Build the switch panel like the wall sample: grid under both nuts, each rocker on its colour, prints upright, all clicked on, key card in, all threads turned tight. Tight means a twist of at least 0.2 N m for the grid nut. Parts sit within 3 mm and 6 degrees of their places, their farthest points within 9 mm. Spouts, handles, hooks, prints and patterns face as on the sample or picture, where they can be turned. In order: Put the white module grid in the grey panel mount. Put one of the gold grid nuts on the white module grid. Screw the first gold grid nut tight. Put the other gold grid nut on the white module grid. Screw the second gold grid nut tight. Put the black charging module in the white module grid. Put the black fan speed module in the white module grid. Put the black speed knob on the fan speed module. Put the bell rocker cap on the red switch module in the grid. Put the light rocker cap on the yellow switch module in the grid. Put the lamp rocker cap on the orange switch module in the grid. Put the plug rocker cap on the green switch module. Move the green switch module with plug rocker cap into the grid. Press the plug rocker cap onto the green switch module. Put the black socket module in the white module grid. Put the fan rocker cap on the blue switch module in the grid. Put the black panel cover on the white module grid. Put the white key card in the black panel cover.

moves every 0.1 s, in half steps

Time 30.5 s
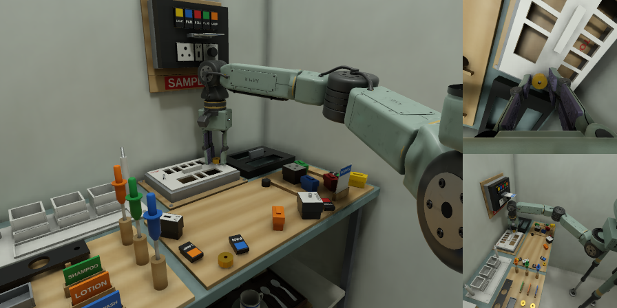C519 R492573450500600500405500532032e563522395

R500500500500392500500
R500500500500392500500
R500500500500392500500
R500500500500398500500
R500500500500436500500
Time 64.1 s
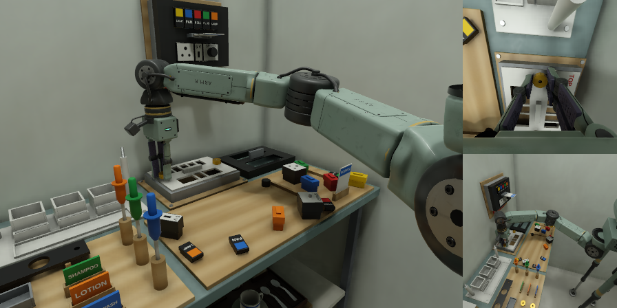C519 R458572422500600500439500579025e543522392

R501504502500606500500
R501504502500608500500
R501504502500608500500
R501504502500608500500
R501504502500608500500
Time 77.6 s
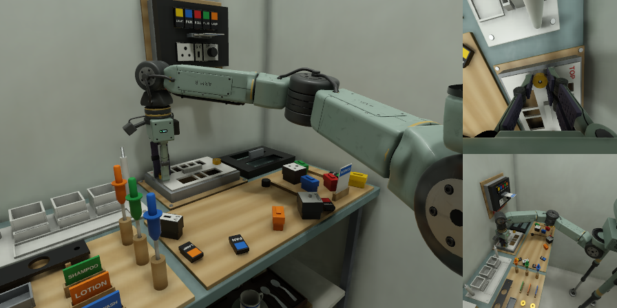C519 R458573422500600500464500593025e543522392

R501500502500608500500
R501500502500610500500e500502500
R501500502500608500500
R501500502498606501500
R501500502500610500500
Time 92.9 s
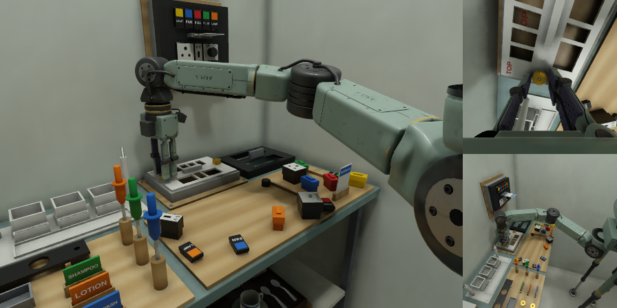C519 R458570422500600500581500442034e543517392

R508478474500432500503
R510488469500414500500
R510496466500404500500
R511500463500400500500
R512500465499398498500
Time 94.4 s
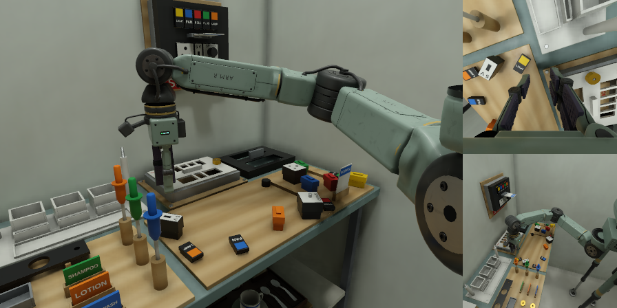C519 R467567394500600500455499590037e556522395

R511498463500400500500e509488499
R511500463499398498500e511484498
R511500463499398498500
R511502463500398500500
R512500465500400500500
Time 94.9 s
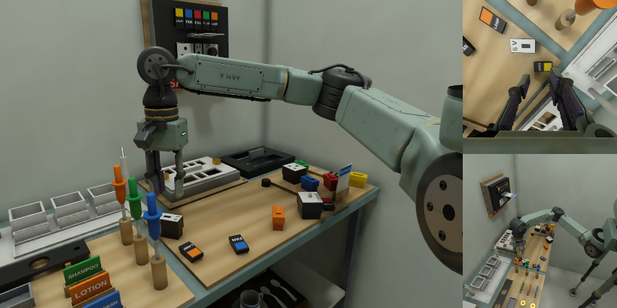C519 R470567384500600500402500517037e559521395

R512500465500400500500e507498500
R510500466500402500500e508482498
R511500463499402498500
R511500463499400498500
R510500466500402500500
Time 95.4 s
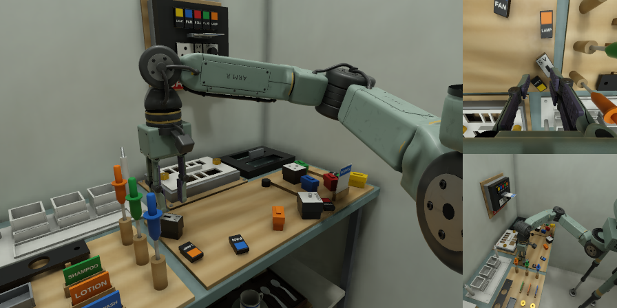C519 R473567375500600500428500431037e560521395

R508500470500414500500e502494499
R508500474500428500500e505480497
R505504485500458500500e503486498
R503510494499482498500
R502508499499494498500
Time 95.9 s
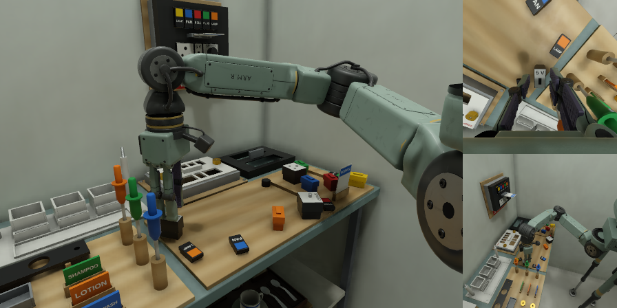C519 R475568369500600500473500404037e561519395

R500502500
hold
hold
hold
R500512500500502500500
R500522500500504500500
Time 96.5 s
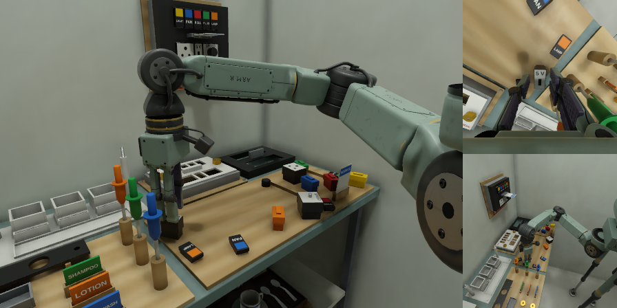C519 R475569369500600500473500404037e560520395

R500528500
R500526500
R500516500
hold
R500500500
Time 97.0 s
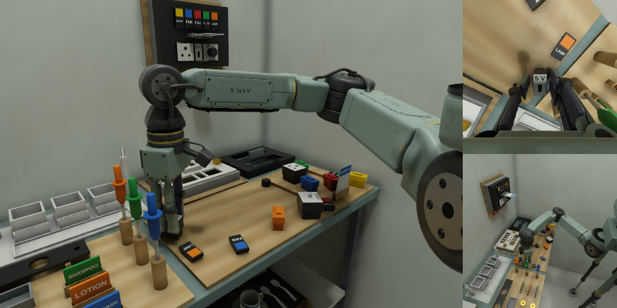C519 R475574369500600500472500404037e561522395

R500500500501500502478
hold
hold
hold
hold
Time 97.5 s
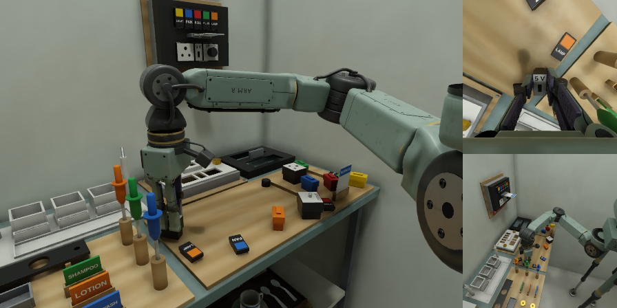C519 R475574369500600500472500404023e561522395

hold
hold
hold
hold
hold
R500484504499508498500
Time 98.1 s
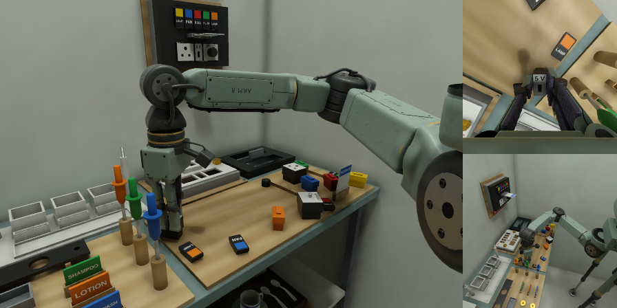C519 R475574369500600500472500404023e561522395

R500466512499520498500
R502444527499546498500
R504434542500572500500
R506452550499588498500
R506478554497598499500
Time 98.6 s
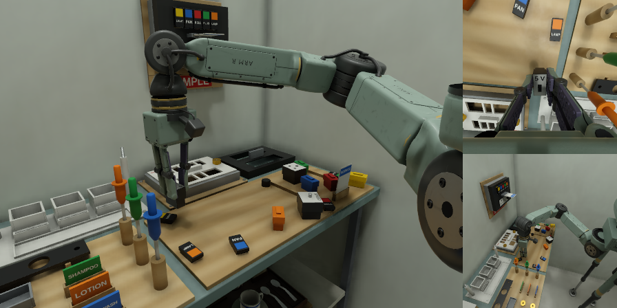C519 R476561379501600499423500437023e563514394

R506494557497602499500
R506500557499600498500
R505500555499600498500
R506500557498602501500
R506500557498600501500
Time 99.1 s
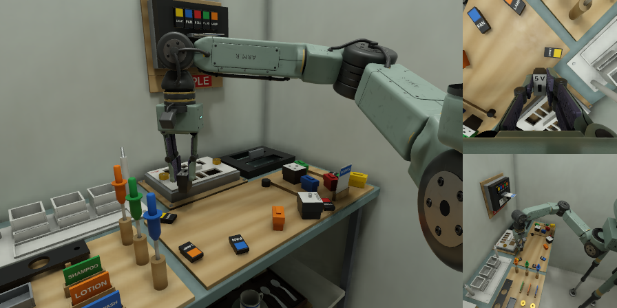C519 R477561395499600496404500526023e567509392

R507500559498604501500
R506500554498600501500
R506500554499600503500
R506500557501600502500
R506500557501604502500e506500499
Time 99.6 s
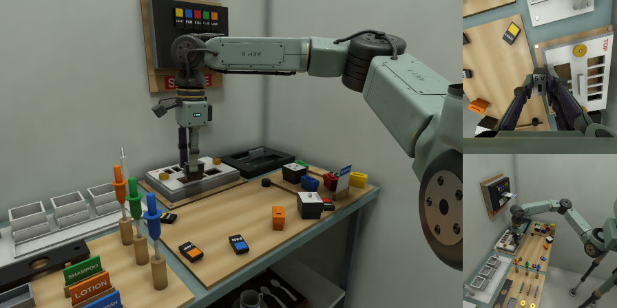C519 R479561410495600498465500594023e570505391

R505500555501602502500e501506502
R506500554501600502500
R505498555502602503500
R506500554502600503500e493496500
R505500548501588502500e491514505
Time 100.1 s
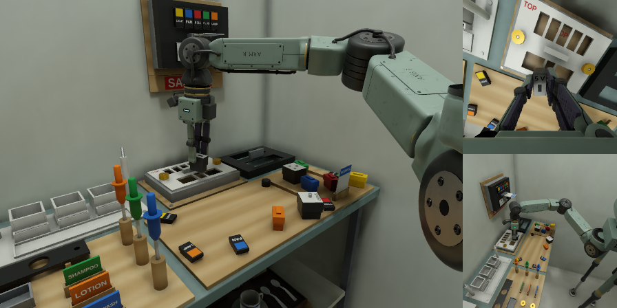C519 R481561425494600504555500584023e569505391

R503500540501574502500
R502502522503546501500
R502502511502520499500
R499508503499506498500
R499516503495502496500
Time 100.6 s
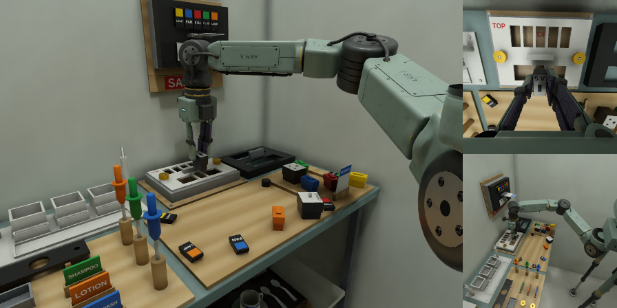C519 R481562429496600506577499564023e567506391

R499520503492500495500
R498520501
R498512501498500497500
R498504501499500498500
hold
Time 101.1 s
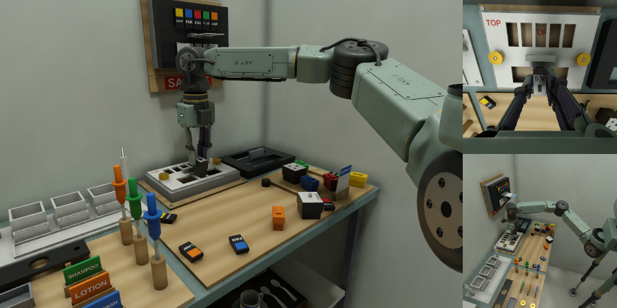C519 R480566430499600502577499564023e564508392

hold
hold
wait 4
R500502500499502498500
R500506500496502498500
R500510500496502498500
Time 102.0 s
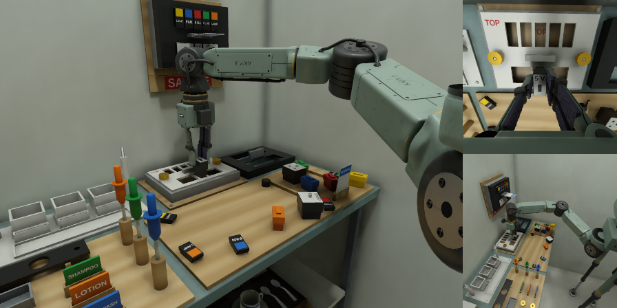C519 R480566430500600501577500564023e563509392

R500510500
R498508501499500498500
R498506501
hold
hold
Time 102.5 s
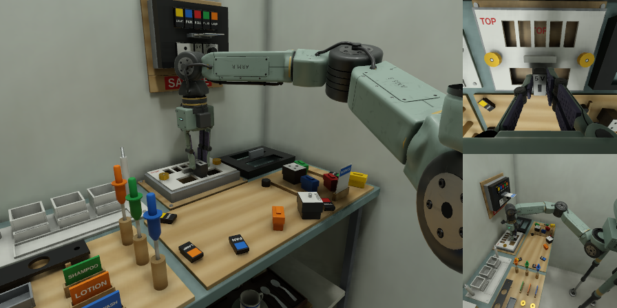C519 R480568430501600500577499563023e562510392

hold
R500506500
R500512500
R500514500
R500516500
R502522499
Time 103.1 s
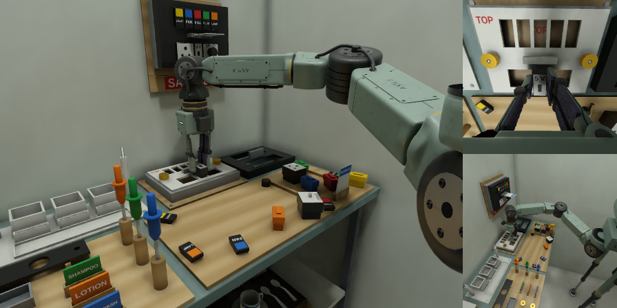C519 R480571430501600500577499563023e562511393

R503526501497500499500
R501532502
R501536502
R501538502
hold
hold
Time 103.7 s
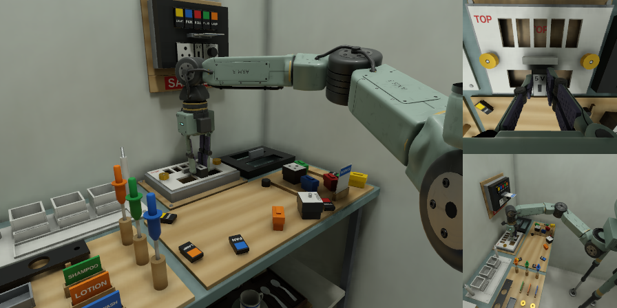C519 R480571430500600499577500563023e562512393

R501528502
R500518500500500500500
R500510500
R500504500
R500500500
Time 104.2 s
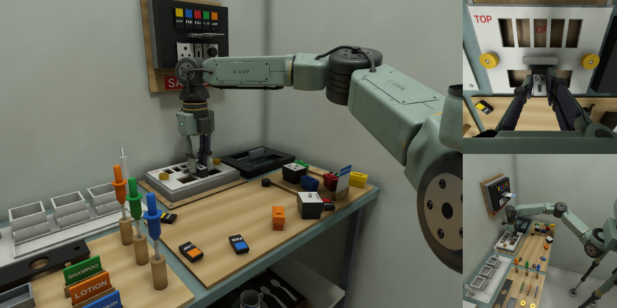C519 R480571430500600500577500563023e562511393

R500498500500500500510
R500498500500500500506
hold
hold
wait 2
R502486499
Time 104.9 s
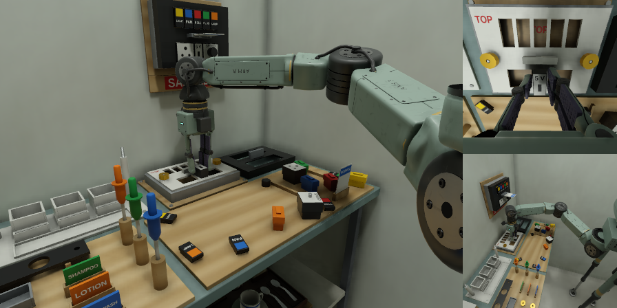C519 R480571430500600499577500563029e562511393

R505474497500502500500
R519468489499506498500
R538470478499510498528
R566482462496518498500
R587494447495526499500
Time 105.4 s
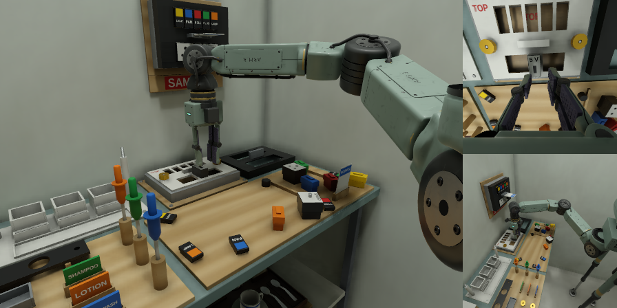C519 R489564425502600499582500557033e571506391

R594500443494528497500
R601500439494530497500e604508480
R601500439494530497500e604516476
R600502441494528497500e598502466
R603500439492530498500e600492453
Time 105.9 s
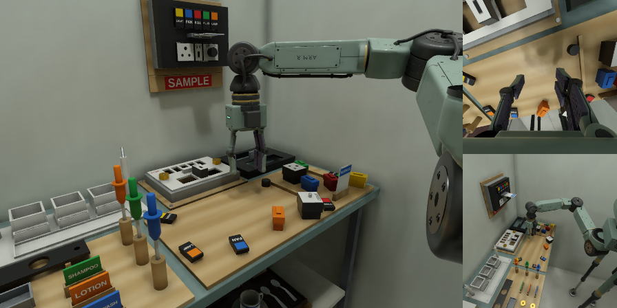C519 R515564409502600494594500533057e599505384

R599500440492530498500e596494446
R599500440492528498500
R599500440492528498500
R588500448493526500500
R566502462495520499500
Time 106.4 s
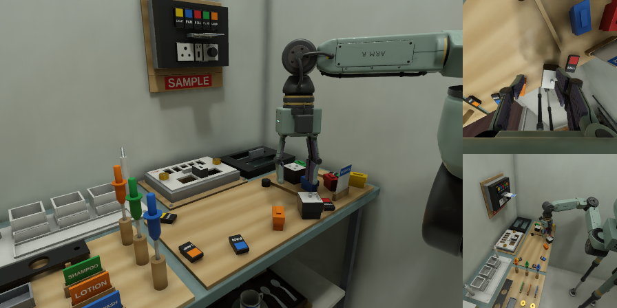C519 R541564393500599488600501507057e624503367

R540506477495512499500
R517510490
R505508497
hold
hold
hold
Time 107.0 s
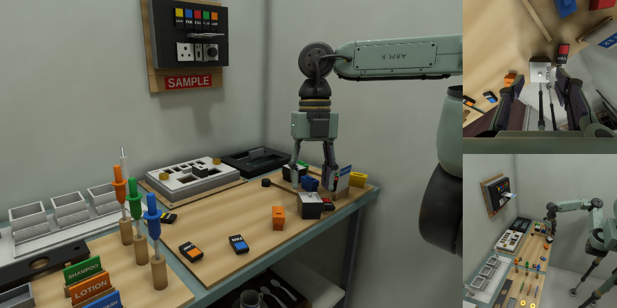C519 R546565390500599486600500502057e629504362

hold
R500506500
R500512500500502500500
R500522500
R500530500500502500500
R500526500
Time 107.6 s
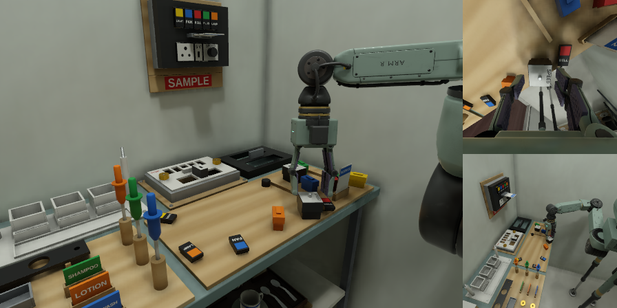C519 R546570390500599486600500501057e629506363

R500516500
R500508500
hold
hold
R500500500500500500479
